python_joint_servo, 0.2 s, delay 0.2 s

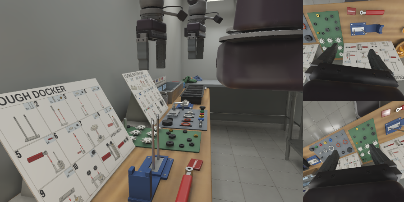R joints 19 1 15 130 0 35 -19, 307 -275 340, 0 0 -100, 0 100 0, 94. L joints -31 14 17 113 0 36 31, 349 16 313, 0 0 -100, 0 100 0, 94. Torso joints 881. Base. Camera 53 558 326, 48 -86 -19, -87 -49 -2
right.servo_j([0.336, 0.021, 0.254, 2.261, -0.001, 0.606, -0.336])
right.gripper.move(0.094)
left.servo_j([-0.539, 0.247, 0.299, 1.972, 0.001, 0.625, 0.539])
left.gripper.move(0.094)
torso.move(0.881)
base.move(0.000, 0.000, 0.000)

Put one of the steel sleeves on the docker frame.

right.servo_j([0.335, 0.023, 0.254, 2.260, 0.000, 0.606, -0.335])
left.servo_j([-0.538, 0.248, 0.298, 1.970, 0.001, 0.626, 0.538])
base.move(0.025, -0.109, 0.182)
